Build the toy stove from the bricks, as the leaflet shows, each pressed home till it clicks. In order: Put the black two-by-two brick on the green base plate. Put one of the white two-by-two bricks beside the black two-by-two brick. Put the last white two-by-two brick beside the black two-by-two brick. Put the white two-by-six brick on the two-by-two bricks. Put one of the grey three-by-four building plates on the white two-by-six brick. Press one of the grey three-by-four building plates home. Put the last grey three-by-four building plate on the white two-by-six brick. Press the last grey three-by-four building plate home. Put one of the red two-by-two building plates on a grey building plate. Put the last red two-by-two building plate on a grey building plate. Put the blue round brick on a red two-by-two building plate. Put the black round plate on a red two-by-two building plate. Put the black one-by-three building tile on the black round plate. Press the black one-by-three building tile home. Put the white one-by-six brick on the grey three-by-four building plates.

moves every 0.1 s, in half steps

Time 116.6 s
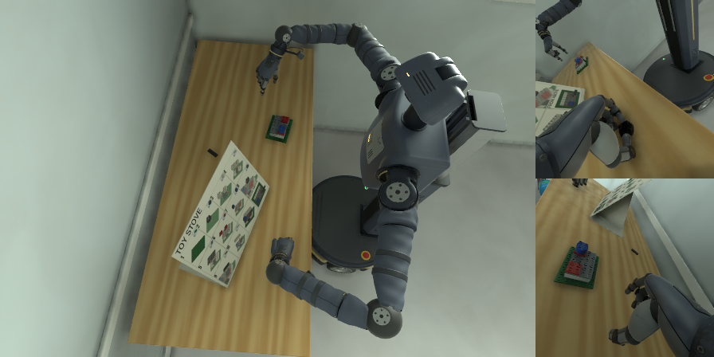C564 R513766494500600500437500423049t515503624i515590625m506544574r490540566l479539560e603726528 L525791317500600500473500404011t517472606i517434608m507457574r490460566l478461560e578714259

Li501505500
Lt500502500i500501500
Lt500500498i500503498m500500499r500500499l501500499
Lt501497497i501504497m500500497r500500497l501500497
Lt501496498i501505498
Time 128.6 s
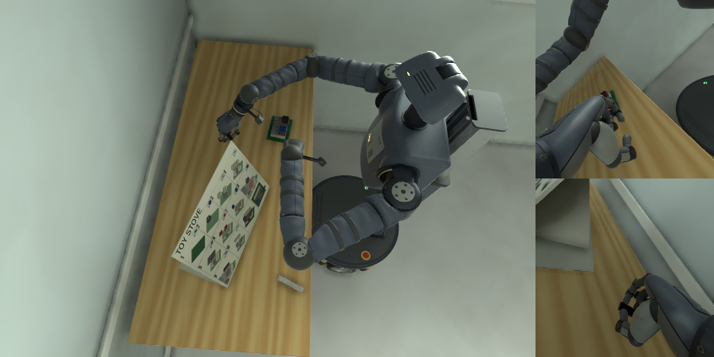C564 R474773434499600500413499450003t518533607i519559608m507544564r490542557l478541552e557735496 L537766404500600500475500403014t518474606i518434607m507457574r490459566l478461560e529719302

R589490549500530498500
R589492549500530498500
R589494549500528498500
R589496549500528498500e564488556
R586498551499530498500e565484552
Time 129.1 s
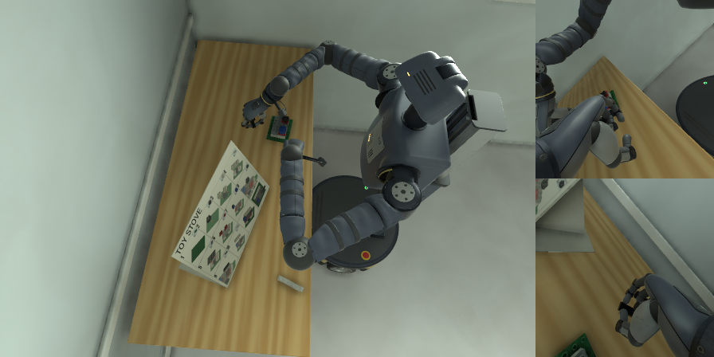C564 R498771448499600500403499475004t518533607i519559608m507545563r490542556l478542551e575734514 L537766404500600500475500403014t518474606i518434607m507457574r490459566l478461560e529719302

R586500551499530498500
R589502549500530498500
R589504549500530498500
R586506551500530498500
R579512547501530496500
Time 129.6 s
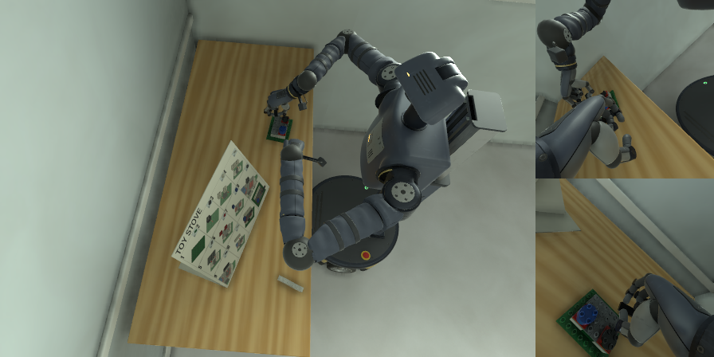C564 R522770461499600500400499504004t518533607i519559608m507545563r490542556l478542551e596731525 L537766404500600500475500403014t518474606i518434607m507457574r490459566l478461560e529719302

R568516540501528496500
R550522529500524498500
R534528521500520498500
R518532511500512498500
R507530504
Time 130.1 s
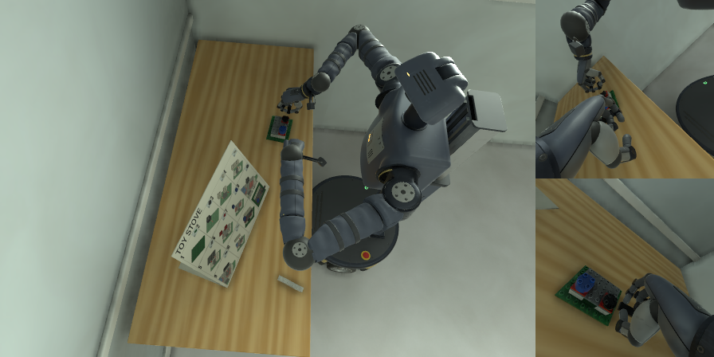C564 R534776468500600500403500523004t518533607i519559608m507545563r490542556l478542551e606729529 L537766404500600500475500403014t518474606i518434607m507457574r490459566l478461560e529719302

R502520500
hold
hold
hold
R498502493500502500500
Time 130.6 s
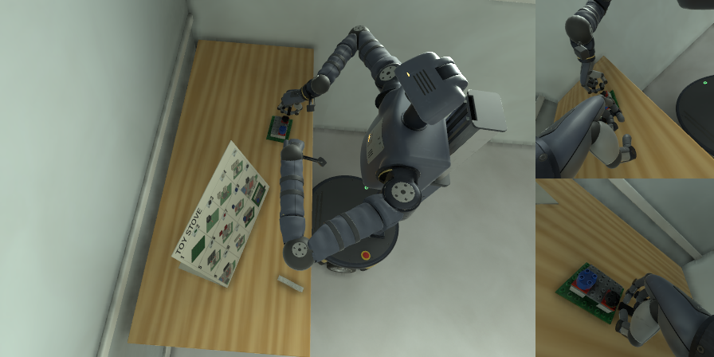C564 R534778468500600500403500524004t518533607i519559608m507545563r490542556l478542551e607729528 L537766404500600500475500403014t518474606i518434607m507457574r490459566l478461560e529719302

R494504484500504500500
R494506484500504500500
R495506486500504500500
R498508493
R499510498
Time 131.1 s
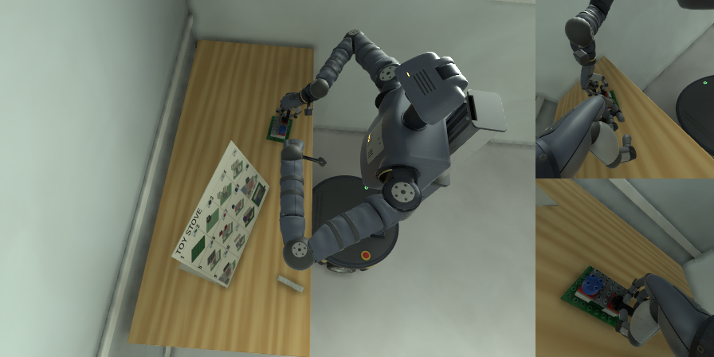C564 R533779465500600500404500527004t518533607i519559608m507545563r490542556l478542551e602733526 L537766404500600500475500403014t518474606i518434607m507457574r490459566l478461560e529719302

R500510500
hold
hold
hold
Rt501504498i500496498
R500502500t500499500i500499500
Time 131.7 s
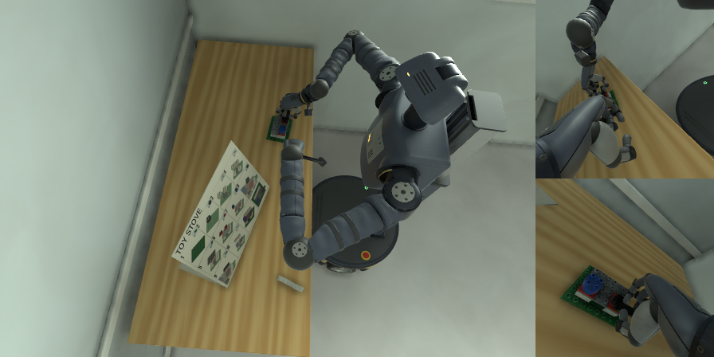C564 R533780465500600500404500527004t517533607i519559608m507545563r490542556l478542551e602733526 L537766404500600500475500403014t518474606i518434607m507457574r490459566l478461560e529719302

R500500500t500498500i500502500
R500498500t500497500i500503500
R498496500t500495500i500507500m500500501r500500501l500500501
R492494500i499507500m500499505r500500503l501498503
R479496503m500500506r500499503l501497504
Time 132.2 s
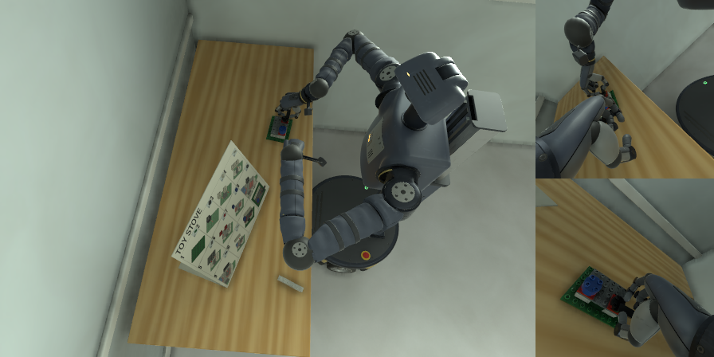C564 R532779465500600500404500527012t517528607i519565608m507544565r490542558l478541553e602733526 L537766404500600500475500403014t518474606i518434607m507457574r490459566l478461560e529719302

R470500505i499502500m500500506r500498507l500499504e483496496
R479508503m500500506l500500503e486496497
R493512502l500500503
R502514500r500500502
R502514500m500500501l500500502
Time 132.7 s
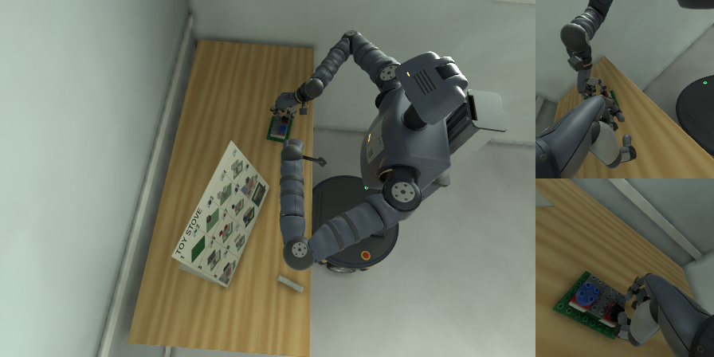C564 R528780466500600500404500527013t517527606i518567608m507544573r490540565l478540558e599733526 L537766404500600500475500403014t518474606i518434607m507457574r490459566l478461560e529719302

Rt500499500
Rt500499501
Rl501499501
R500510502t500499502
Li499499501
Lt500502505i499495507m499500505
Rt500498503 Lt500512514i500484516m499498521
Lt501526517i502471516m498477542
